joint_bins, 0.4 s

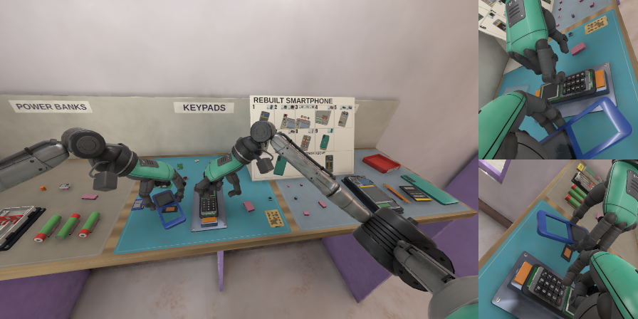R joints 58 38 -36 100 82 -86 -36, 512 -107 51, 1 0 -100, 19 98 0, 31, tips 16 15 107, 16 79 107, 6 44 74, -10 40 66, -22 39 59. L joints 85 39 -72 96 92 -64 -21, 532 32 57, 0 -1 -100, -29 96 -1, 47, tips 15 -14 124, 24 -76 126, 6 -76 125, -10 -43 56, -22 -42 51. Torso joints 198. Base. Camera 169 -29 414, 78 -30 -55, -32 -95 6

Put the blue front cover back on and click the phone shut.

110 161 152 130 152 122 99 81 128 128 128 128 128 128 128 128 128 128 128 128 128 128 128 136 75 126 70 150 111 70 83 128 128 128 127 129 127 128 128 128 128 128 128 128 128 128 128 128 128 128
